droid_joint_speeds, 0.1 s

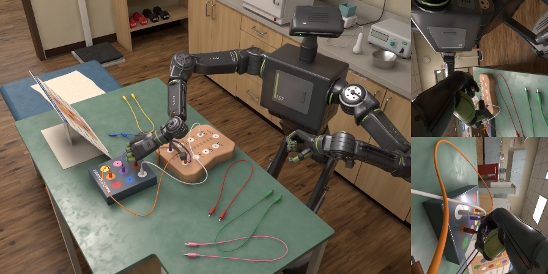R joints 98 34 -116 80 40 -76 46, 643 -342 986, 3 -73 -68, 100 0 5, 0, tips 16 40 106, 19 50 107, 7 43 68, -10 41 60, -22 40 55. L joints 54 65 -38 119 129 -74 -109, 365 147 1088, 44 -59 -68, 80 60 -1, 12, tips 18 -28 106, 18 -66 107, 7 -44 74, -10 -41 66, -21 -39 60. Torso joints 432. Base. Camera 1345 589 1989, -60 -50 -62, -64 77 1

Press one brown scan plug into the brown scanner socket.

[0.00, 0.00, 0.01, -0.02, 0.04, 0.03, -0.09, 1.00, 0.000, 0.000, 0.000, 0.000, 0.000, 0.000, 0.000, 0.000, 0.000, 0.001, 0.000, -0.010, 0.007, 0.010, -0.011, 0.00, 0.00, 0.00, 0.00, 0.00, 0.00, 0.00, 0.87, 0.000, 0.000, 0.000, 0.000, 0.000, 0.000, 0.000, 0.000, 0.000, 0.000, 0.000, 0.000, 0.000, 0.000, 0.000, 0.000, 0.000, 0.000, 0.00]
